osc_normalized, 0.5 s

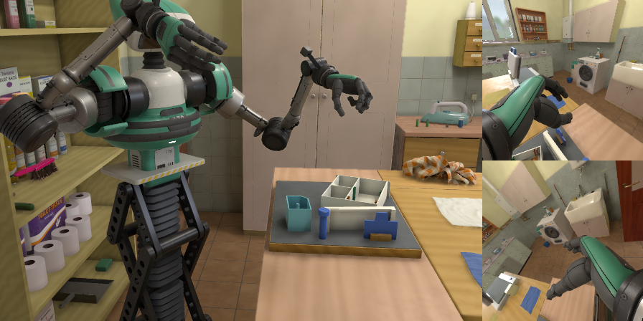R 474 -209 552, 71 59 -40, 61 -79 -8, 96, tips 15 -12 123, 21 106 124, 4 106 125, -13 107 122, -28 104 102. L 547 213 382, 42 -56 -71, -91 -26 -34, 33, tips 15 -21 125, 24 -68 126, 6 -70 125, -10 -40 67, -21 -39 59. Base. Camera 1097 -861 596, -63 72 -29, 76 66 -1

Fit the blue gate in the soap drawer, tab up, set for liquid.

[0.000, 0.000, 0.000, 0.000, 0.000, 0.000, -1.00, 0.000, 0.000, 0.000, 0.000, 0.000, 0.000, 0.000, 0.000, 0.000, 0.000, 0.000, 0.000, 0.000, 0.000, 0.000, 0.152, 0.037, -0.306, 0.474, -0.035, -0.334, 0.64, 0.000, -0.018, 0.000, 0.000, 0.018, -0.006, 0.005, -0.002, 0.001, 0.000, 0.001, -0.005, -0.002, 0.000, 0.007, 0.000, 0.000, 0.000]
